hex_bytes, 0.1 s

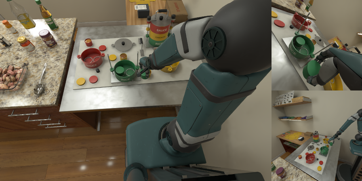R 55 613 449, 7 100 -1, -33 4 94, 53, tips 15 12 124, 24 81 126, 6 81 125. Base. Head -4 62. Camera 764, 0 88 47, 100 0 0

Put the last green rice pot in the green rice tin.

8B38DE7FB7E080C79E998800800800800800800800800800800800800800800
